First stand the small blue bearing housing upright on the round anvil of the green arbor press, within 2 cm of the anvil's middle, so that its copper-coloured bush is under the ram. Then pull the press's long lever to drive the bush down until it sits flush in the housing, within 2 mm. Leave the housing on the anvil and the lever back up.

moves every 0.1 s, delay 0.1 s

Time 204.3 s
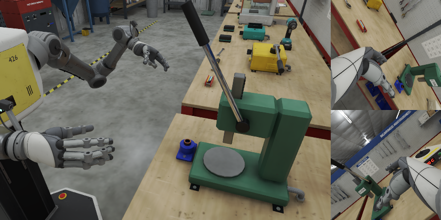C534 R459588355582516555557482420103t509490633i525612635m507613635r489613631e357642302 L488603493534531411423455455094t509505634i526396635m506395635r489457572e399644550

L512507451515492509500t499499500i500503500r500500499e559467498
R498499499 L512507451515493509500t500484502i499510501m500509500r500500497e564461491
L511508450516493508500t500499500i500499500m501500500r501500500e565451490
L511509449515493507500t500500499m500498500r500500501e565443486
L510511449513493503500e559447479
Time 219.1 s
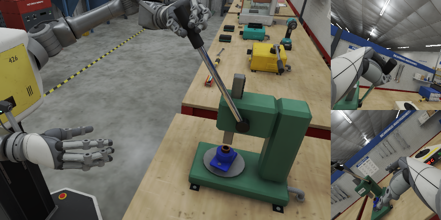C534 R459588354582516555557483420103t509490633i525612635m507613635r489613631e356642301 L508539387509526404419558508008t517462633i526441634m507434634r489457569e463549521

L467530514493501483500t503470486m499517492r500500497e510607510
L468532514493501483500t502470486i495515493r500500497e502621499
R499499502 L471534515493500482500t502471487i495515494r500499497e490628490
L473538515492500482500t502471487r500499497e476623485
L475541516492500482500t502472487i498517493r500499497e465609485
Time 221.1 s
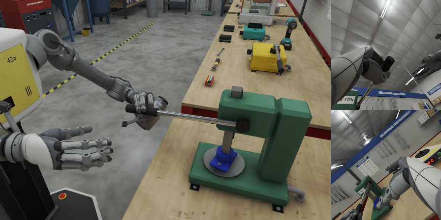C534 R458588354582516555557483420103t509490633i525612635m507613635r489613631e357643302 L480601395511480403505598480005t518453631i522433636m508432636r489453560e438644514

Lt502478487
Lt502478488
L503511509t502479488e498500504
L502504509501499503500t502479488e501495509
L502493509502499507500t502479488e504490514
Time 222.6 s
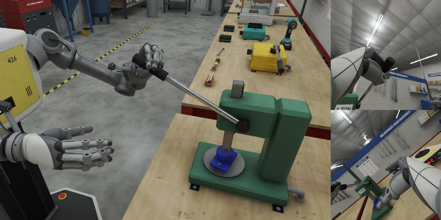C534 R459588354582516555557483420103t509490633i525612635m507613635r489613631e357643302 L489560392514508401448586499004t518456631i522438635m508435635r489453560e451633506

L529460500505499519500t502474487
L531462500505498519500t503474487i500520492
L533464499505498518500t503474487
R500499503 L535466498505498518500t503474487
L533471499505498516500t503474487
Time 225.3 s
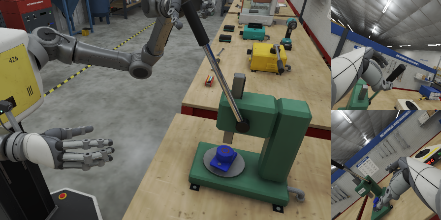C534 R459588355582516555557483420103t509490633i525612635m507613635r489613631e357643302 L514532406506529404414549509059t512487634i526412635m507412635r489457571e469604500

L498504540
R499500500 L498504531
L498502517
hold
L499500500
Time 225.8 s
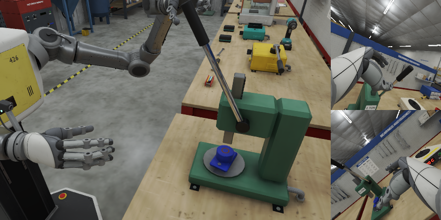C534 R459588355582516555557482420103t509490633i525612635m507613635r489613631e357643301 L513534419506529404414550509059t512487634i526411635m507411635r489457571e465606509

hold
hold
hold
hold
hold
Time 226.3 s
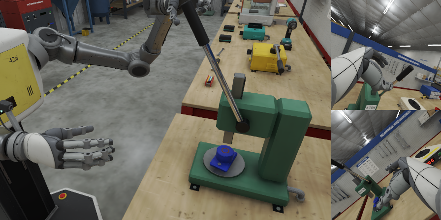C534 R459588355582516555557483420103t509490633i525612635m507613635r489613631e357643301 L514534419506529404414549509059t512487634i526411635m507411635r489457571e465606509

hold
hold
hold
hold
hold
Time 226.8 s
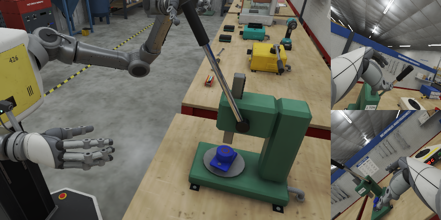C534 R459588355582516555557483420103t509490633i525612635m507613635r489613631e357643301 L514534419506529404414549509059t512487634i526411635m507411635r489457571e465606509

done
